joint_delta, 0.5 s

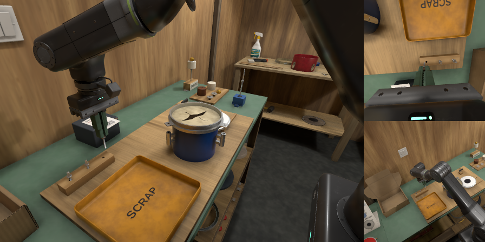R joints -19 57 54 0 69 15, 702 146 935, 0 0 -100, -7 100 0, 5. Torso joints 482. Base. Camera 269 395 1230, 48 -72 -49, -82 -57 2

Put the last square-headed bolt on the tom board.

R498536478503484505495
